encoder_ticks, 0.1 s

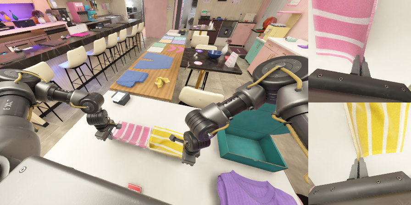R joints 102 1 -127 128 -53 -12 -60, 341 -84 95, 0 1 -100, 100 -2 0, 3. L joints 93 57 -124 131 -64 -19 67, 348 360 67, 1 0 -100, -100 1 -1, 3. Torso joints 757. Base. Head 15 45. Camera 129 21 676, 68 18 -71, 26 -97 0
3205,2059,604,3509,1447,1910,1370,3,3101,2702,640,3533,1324,1832,2816,3,757,0,0,2048,2220,2560

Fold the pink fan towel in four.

3191,2028,588,3539,1447,1872,1420,0,3075,2715,629,3562,1330,1788,2823,0,757,0,0,2048,2220,2560
